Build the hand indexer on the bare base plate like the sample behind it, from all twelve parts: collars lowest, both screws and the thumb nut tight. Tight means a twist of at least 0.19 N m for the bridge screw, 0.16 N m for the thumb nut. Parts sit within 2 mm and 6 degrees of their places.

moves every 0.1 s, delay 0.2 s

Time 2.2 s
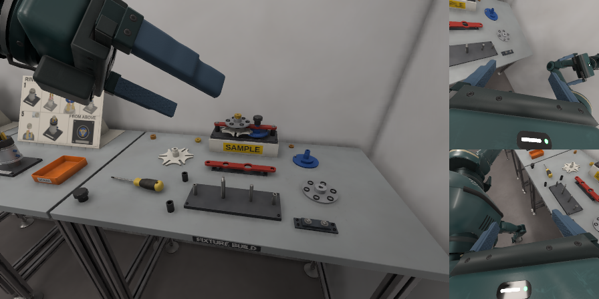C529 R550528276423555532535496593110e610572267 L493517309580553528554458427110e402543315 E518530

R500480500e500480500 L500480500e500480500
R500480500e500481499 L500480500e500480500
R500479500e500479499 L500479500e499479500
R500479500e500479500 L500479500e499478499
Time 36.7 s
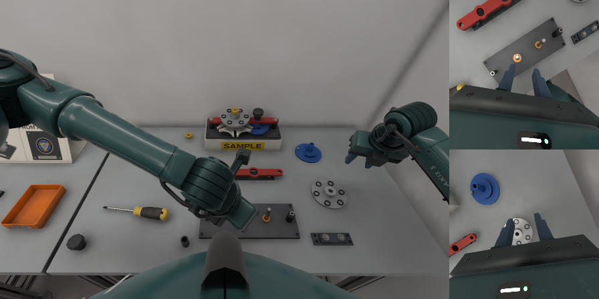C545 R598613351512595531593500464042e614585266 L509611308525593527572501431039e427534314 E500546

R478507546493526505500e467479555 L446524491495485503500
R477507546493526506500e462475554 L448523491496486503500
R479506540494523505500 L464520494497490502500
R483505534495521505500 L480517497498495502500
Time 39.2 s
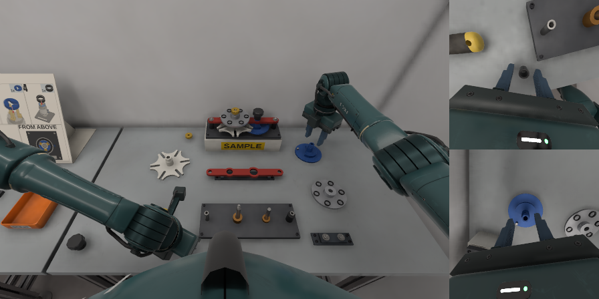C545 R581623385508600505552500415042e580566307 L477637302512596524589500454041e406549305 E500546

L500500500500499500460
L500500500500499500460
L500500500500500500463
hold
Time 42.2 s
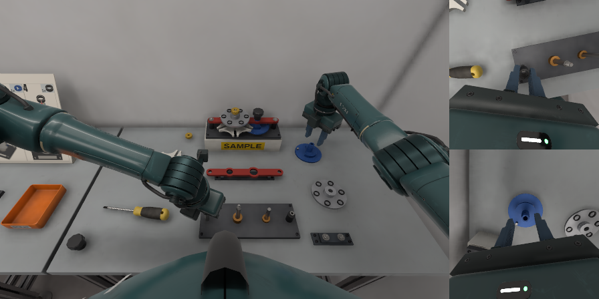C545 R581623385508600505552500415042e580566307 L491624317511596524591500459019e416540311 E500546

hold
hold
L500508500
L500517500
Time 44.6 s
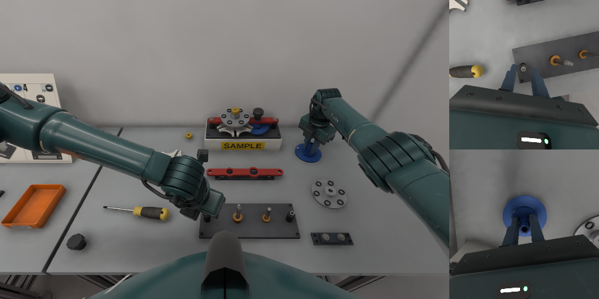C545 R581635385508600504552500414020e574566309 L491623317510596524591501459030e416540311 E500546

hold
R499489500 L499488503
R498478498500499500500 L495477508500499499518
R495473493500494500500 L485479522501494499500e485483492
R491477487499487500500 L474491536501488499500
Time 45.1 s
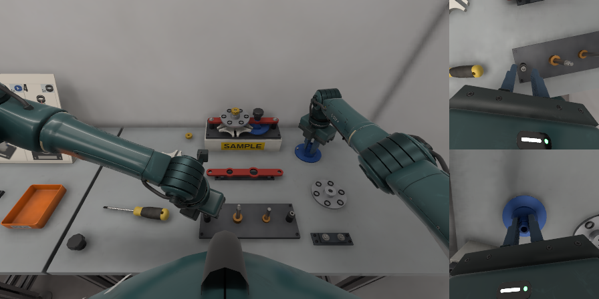C545 R580634385507600504552500415019e575566308 L490622317510596524591501459030e416539311 E500546

R488484485498477501500 L468499546502486500500
R487490484497469501500 L466503548502486500500
R485493480497465501500 L466504547502487500500
R482493477497464501500e515512487 L466504547502486500500e490501494
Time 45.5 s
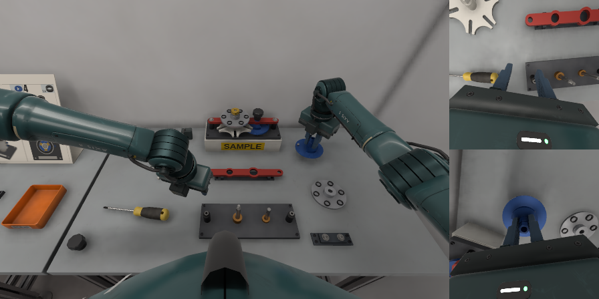C545 R577625381507600505567499425019e585571303 L482617331508596527596501471048e408535307 E500546

R481493476497464501500e513511488 L466504547503486500500e494501497
R481493476497464501500 L466503548503486499500e497502498
R482493476497464501500 L466505547503486499500
R482493476497464501500 L468506544503486500500
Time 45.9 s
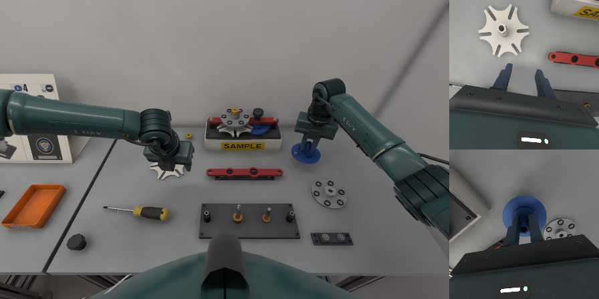C545 R570622372504600504595498467019e591576298 L468618350502595531600501491048e404536305 E500546

R482493476497464501500 L479512530502490500500
R482493476497464501500 L489517516
R482493476497464501500 L496515506
R482492476497464501500 L498508503
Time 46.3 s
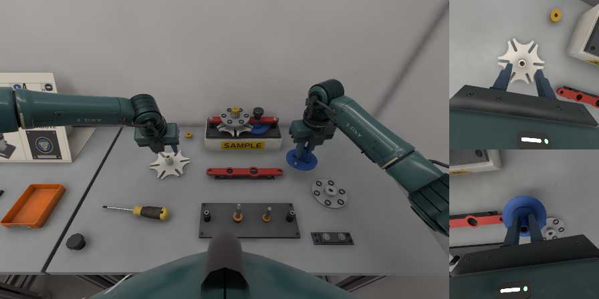C545 R563618362502600502598498519019e596576294 L456621368497594534600500509048e405538305 E500546

R482493476498464501500e508493497
R482492477499464502500e510490497
R482493476499465503500e510492497
R482493476499465503500
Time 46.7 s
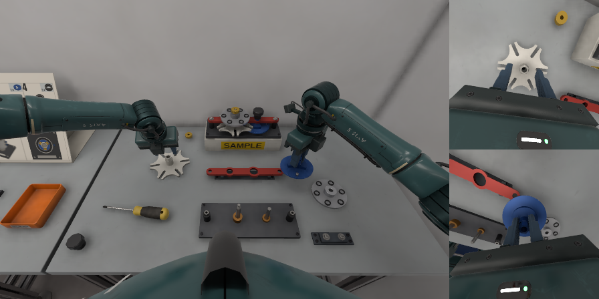C545 R555616352501600499575500566019e599576293 L455625370497594534600500510048e406541306 E500546

R482493477499465503500
R482492477500464503500
R482493476500464503500e505493500
R482493476500464503500e505489502
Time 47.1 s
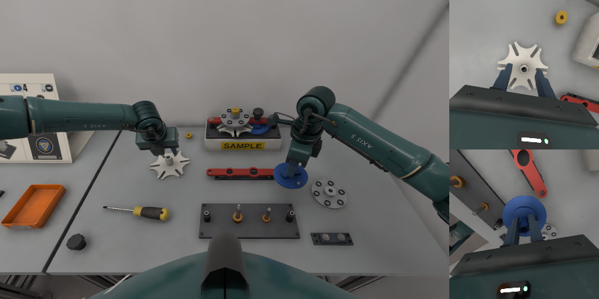C545 R548613342498600498533502594019e603573292 L455625369497594534600500510048e406541306 E500546

R482493477499465503500e503491503
R482493476499465503500
R483493476499464503500
R483493476500464503500
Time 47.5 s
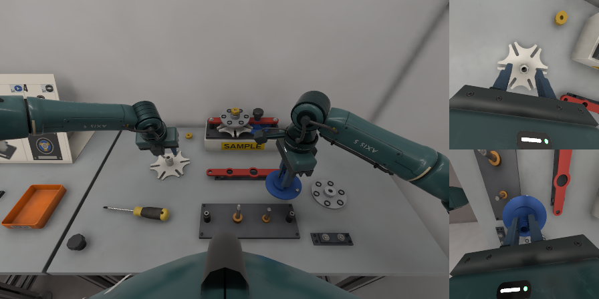C545 R540611332495600497482502598019e604570292 L455626370497594534600500510048e406541306 E500546

R485495480500465503500
R487499483500467503500
R491507488499479502500
R493514491
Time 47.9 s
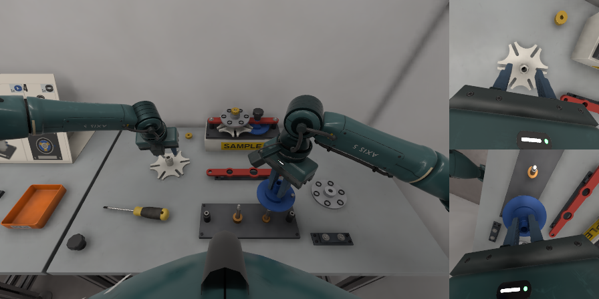C545 R533608323494600494435501576019e603569294 L455626370497594534600500510048e406541306 E500546

R497513495500499500500
R498507497
hold
hold
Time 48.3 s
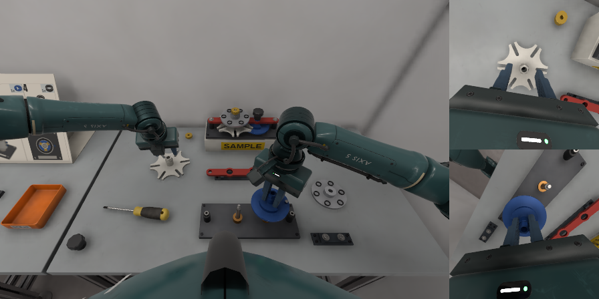C545 R530613319494600492422500563019e602571293 L455626369497594534600500510048e406541306 E500546

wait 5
R502506500501500500500
R503512499
R502513498501501500500
R500508500
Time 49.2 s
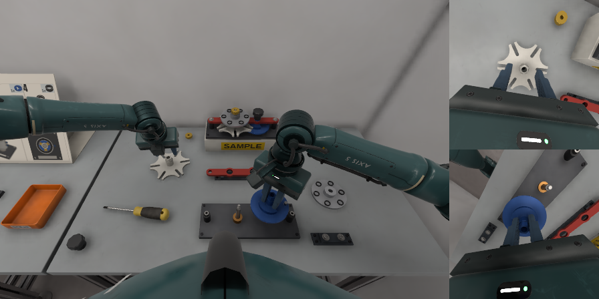C545 R530614319494600493422499563019e602572293 L455626370497594534600500510048e406541306 E500546

R500504500500500500500
hold
R500500500
hold
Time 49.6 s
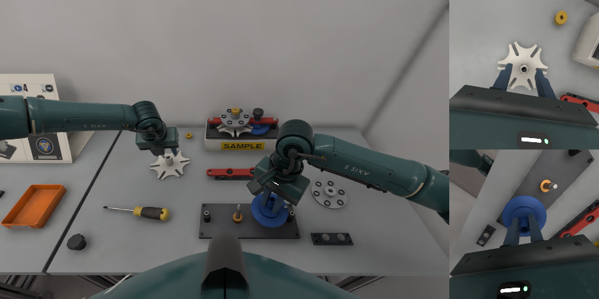C545 R531618318494600494422499563019e603573292 L455626370497594534600500510048e406541306 E500546

R500501500
R500507500
R500515500
R500520500
R500521500
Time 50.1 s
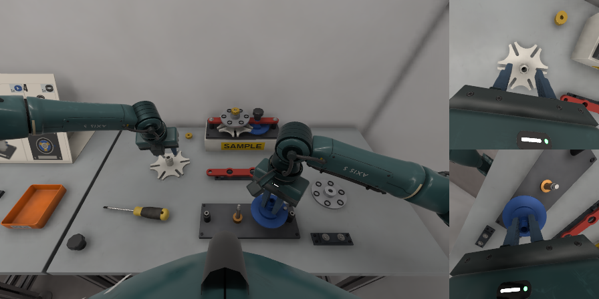C545 R531620318494600494422499563019e603574291 L455626370497594534600500510048e406541306 E500546

R500517500
R500513500
R500508500
R500506500
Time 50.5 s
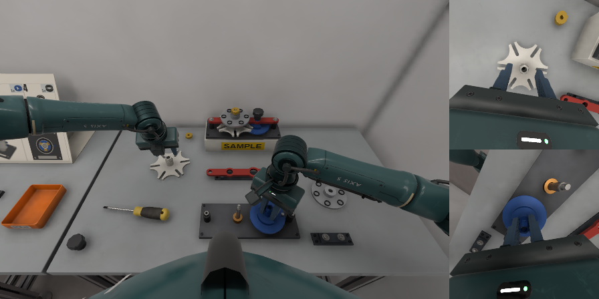C545 R531628318494600494422499563019e603576290 L455626369497594534600500510048e406541306 E500546

hold
hold
hold
R500501500500500500511 L501511501
L502521501
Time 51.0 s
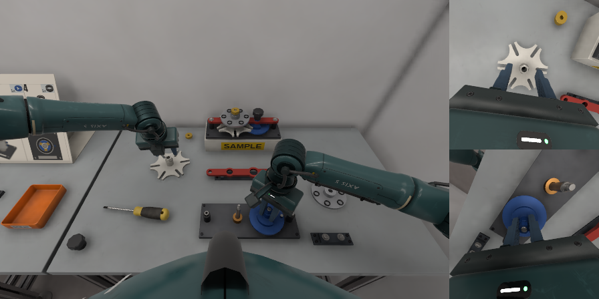C545 R531630319494600494422499563019e602577289 L455626370497594534600500510048e406541306 E500546

R500500500 L502526501
R500499500 L501523501
R500493500 L500517500
R500485500 L500510499500500500460
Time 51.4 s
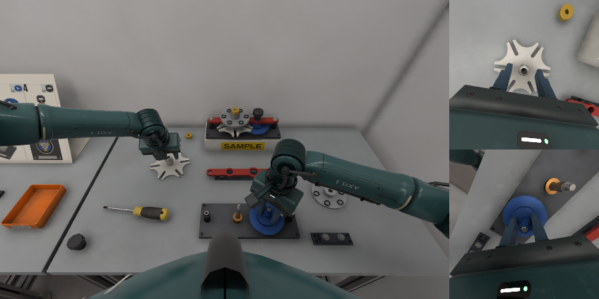C545 R531630318494600494422499563030e602577289 L455632370497594534600500510048e408545307 E500546

R500477500 L500504500500500500460
R500472501 L500502500500500500460
R500475501 L500500500500500500464
R500481500
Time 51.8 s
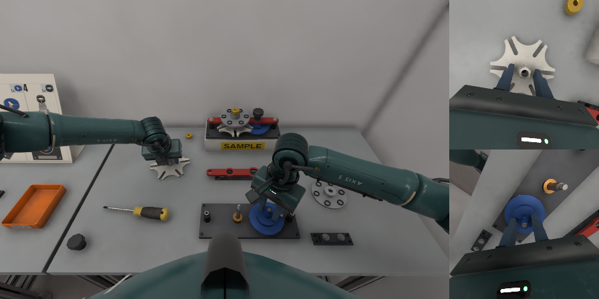C545 R531625318494600494422499563030e603575290 L456637370497594534600500510036e409548307 E500546

R500490500
hold
hold
R506499501501507500503 L501488499
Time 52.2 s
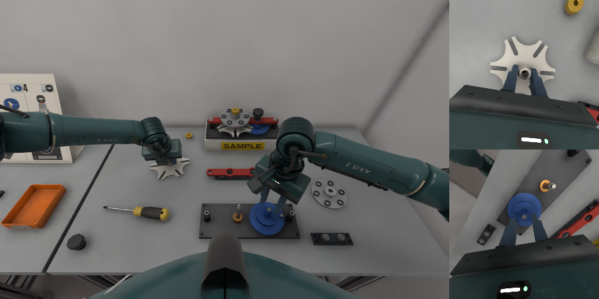C545 R531616319494600494422499563030e603572292 L456638370497594534600500510025e409548307 E500546

R513498503501516500500 L504476497500501500500
R520497504502525499500 L514469489500505500500
R525497505502530499500 L525471477500510500500e497480500
R528497505503533499500 L534477470500513500500
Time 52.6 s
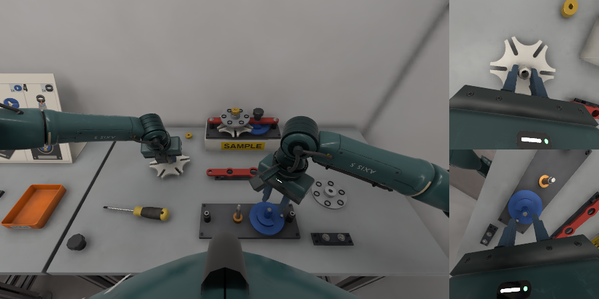C545 R533616319493600496429498571033e605572290 L456633369497594534600500509025e408546307 E500546

R529496506503534499500e518498482 L538482466500514500500
R528496506503534498500 L540486464500514500500
R528496506503535498500 L540485464500514500500
R529496506503535499500 L540485465499514500500
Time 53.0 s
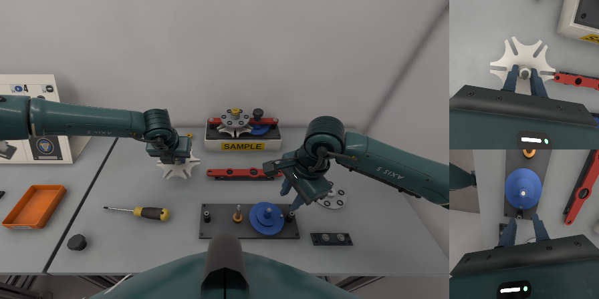C545 R544615321494600502468496595033e613571283 L468623358503594534600500493025e407539307 E500546

R529496505503534499500 L540485464499515500500e515491507
R529496505503534499500 L541485464500515500500e518489508
R529496505503534499500 L540485464500514500500e522489509
R529496506504534500500 L540485464500514500500
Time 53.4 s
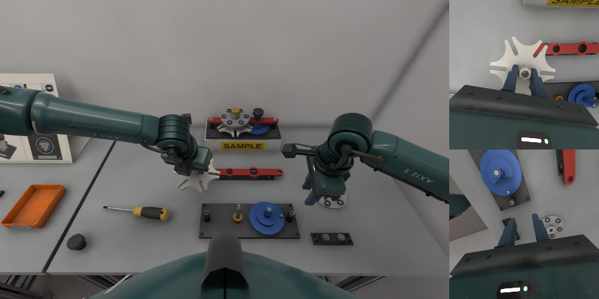C545 R556613324498600508517492598033e619568277 L485616343509594533596500472025e412536309 E500546

R528496506504534502500 L539486464500515500500
R528497506505534504500 L539488464499516500500
R528495506506534504500 L536490466499515500500
R529495506506534504500 L526501476500510499500
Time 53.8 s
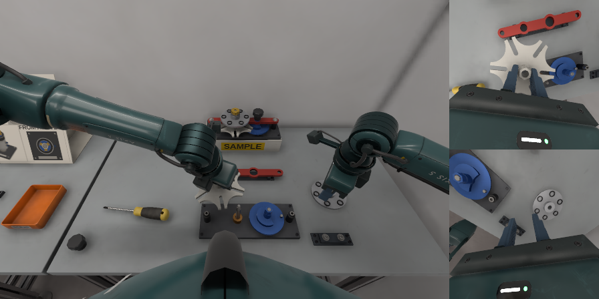C545 R568611326502599513562488578033e624566270 L501611327516594530588501453025e422533313 E500546

R528495506506533505500 L514511487
R528496506506533505500 L505513495
R528496506506533504500 L502507498500500500500
R529496506506534504500 Le504498500
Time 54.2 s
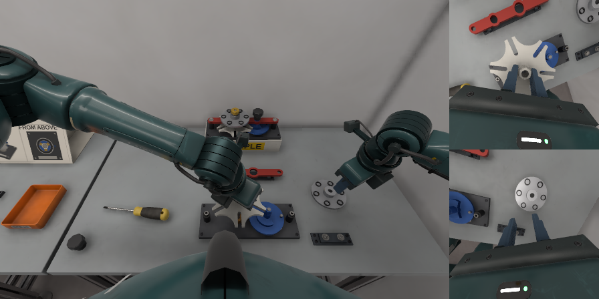C545 R580610328503598520592489538033e629561262 L511611317521594527580500440025e430534315 E500546

R528496505506534505500
R526498505506534505500
R522502504506532504500
R516511503504520502500
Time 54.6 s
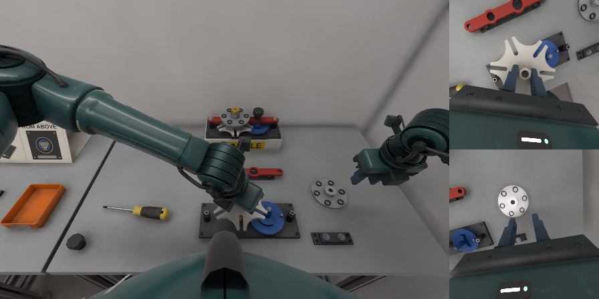C545 R592607331508596526599495490033e633556256 L512612317521594527580500440025e432533315 E500546

R511517502501508501500
R505513501500501500500
R501505500
hold
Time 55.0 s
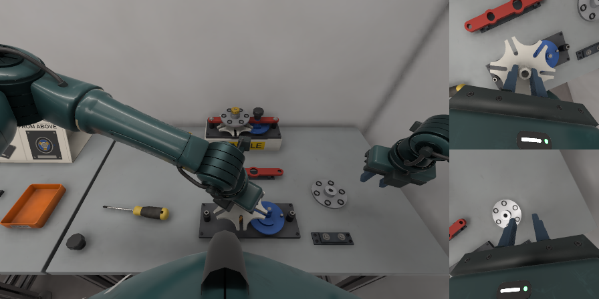C545 R599611332512595528592500460033e633555253 L512612317521594527580500440025e432533315 E500546

hold
Re500495500 L499506500
L498512500499500500500
L498514500
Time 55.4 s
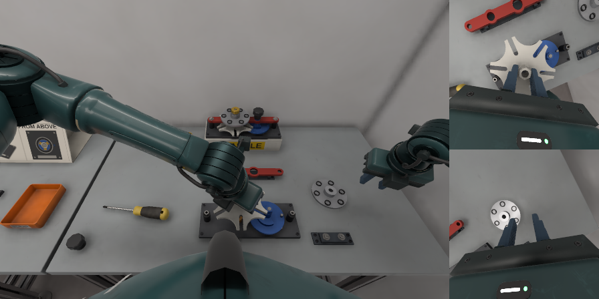C545 R600612332512595528592500461033e633556253 L512612317521594527580500440025e432533315 E500546

L499513500
L500510500
L500507500
L500503500
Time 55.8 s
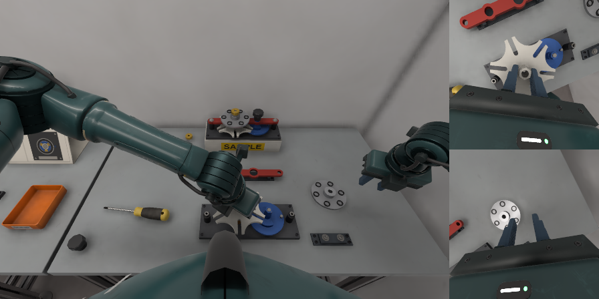C545 R600613332512595528592500461033e633556253 L512618317521594527580499440025e432538315 E500546

L500501500
hold
hold
L500510500
L500520500
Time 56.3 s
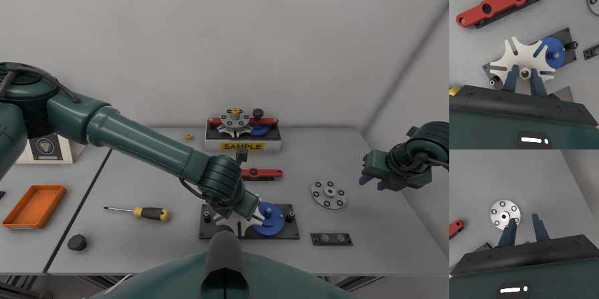C545 R600613332512595528592500461033e633556253 L512620317521594527580499440025e432539315 E500546

L500524500
L500521500e505510500
L499516500e504506500
L499510500e501504500
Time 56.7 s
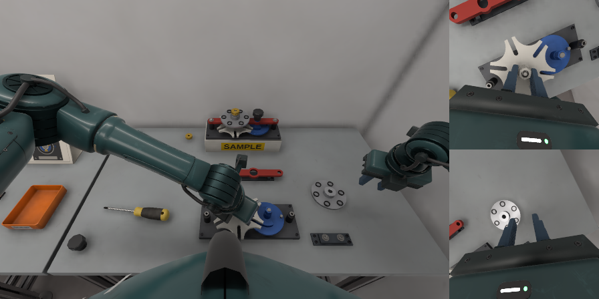C545 R600613332512595528592500461033e633556253 L512627317521594526580499440025e433544315 E500546

Le500503500
L499502500500500501500
hold
hold
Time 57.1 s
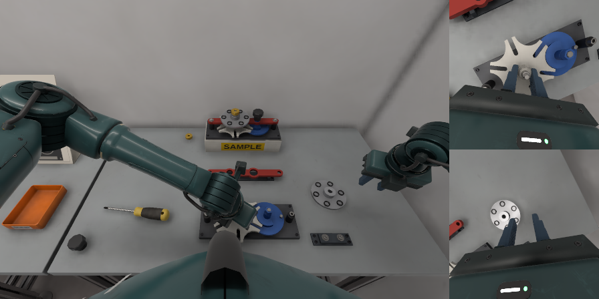C545 R600613332512595528592500461033e633556253 L512631317521594527580499440025e434545315 E500546

L499501500500500500511
hold
L500500500
L500497500
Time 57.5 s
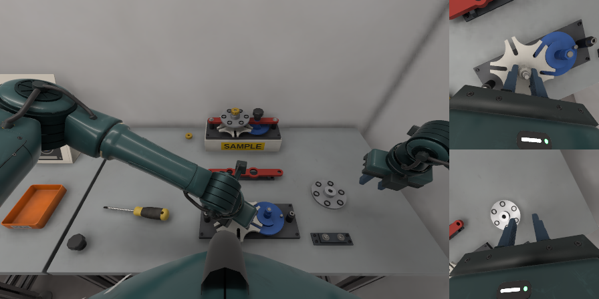C545 R600613332512595528592500461033e633556253 L512630317521594527580500440026e434545315 E500546

L500486500
L500475501500500500512
L502467507
L503468513499497500500
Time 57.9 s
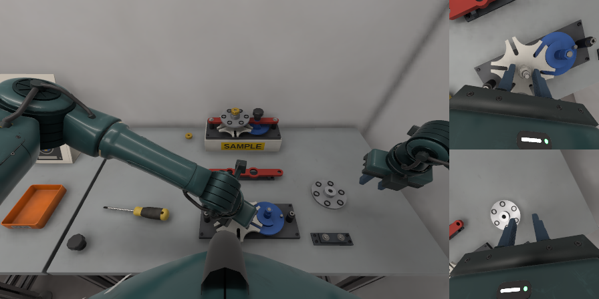C545 R600613332512595528592500461033e633556253 L511628317521594527580500440036e434544315 E500546

L502478515497484499500
L501491514495471497500e505499502
L501501515493465496500e509505502
L501504519493463497500e509511501
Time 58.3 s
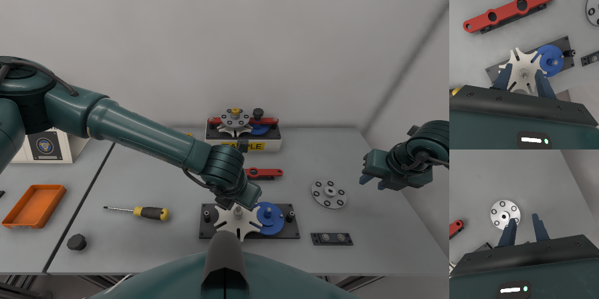C545 R600613332512595528592500461033e633556253 L512616321519594527585498448048e432537315 E500546

L502506521494463497500e511514501
L502507522494463497500e513512501
L502508523494464497500
L503506524494464496500
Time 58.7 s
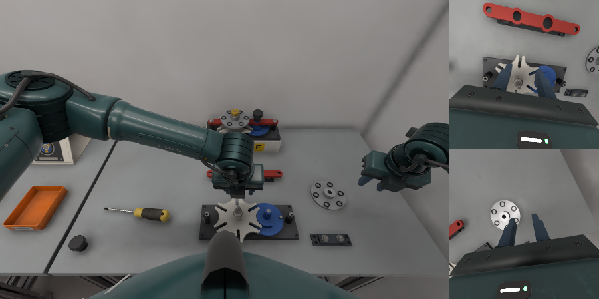C545 R600614332512595528592500461033e633556253 L513619328509596525600492498048e437542316 E500546

L503507523494464496500
L503508523494464497500
L503508523494463497500
L503507523494463496500
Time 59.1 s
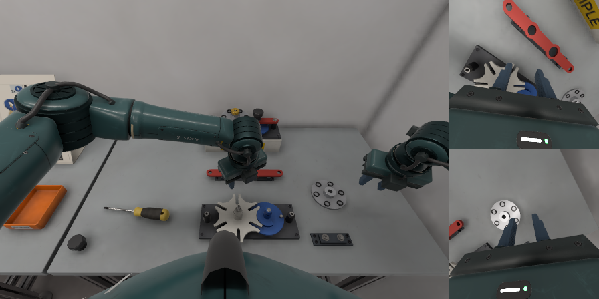C545 R600613332512595528592500461033e633556253 L514621338501598519587489549048e442547316 E500546

L503507522494464496500
R500500500 L503507522494464497500
L504507519494464497500
L503507516494465497500
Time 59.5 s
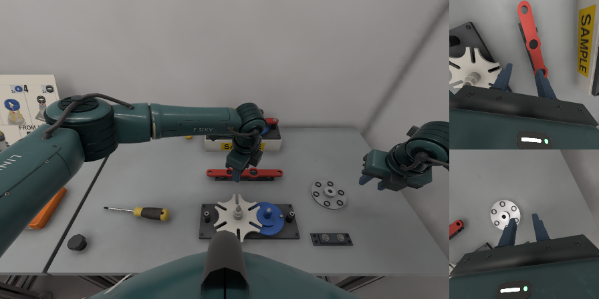C545 R600613332512595528592500461033e633556253 L516624348498600509549493587048e449552315 E500546

L503511513497476498500
L502516510499488499500
L501514507
L500507504500499500500
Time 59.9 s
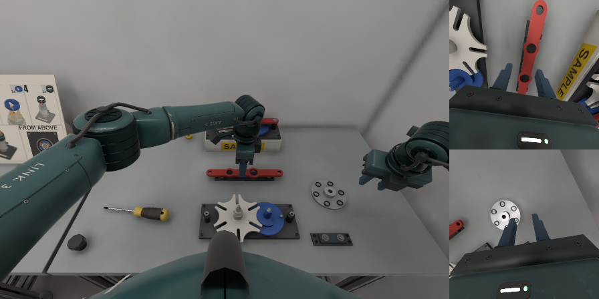C545 R600613332512595528592500461033e633556253 L517628355499600500505500600048e457556313 E500546

hold
hold
hold
L500500501
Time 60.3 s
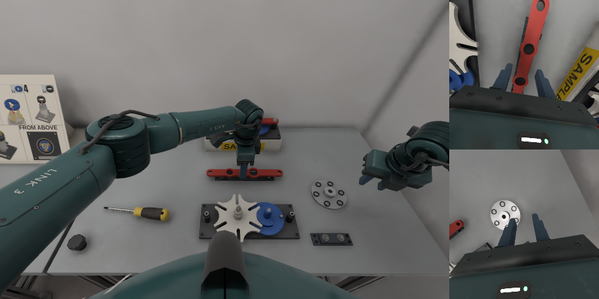C545 R600613332512595528592500461033e633556253 L518631356500600499501501600048e460558312 E500546

hold
hold
hold
L500509500
L500516500
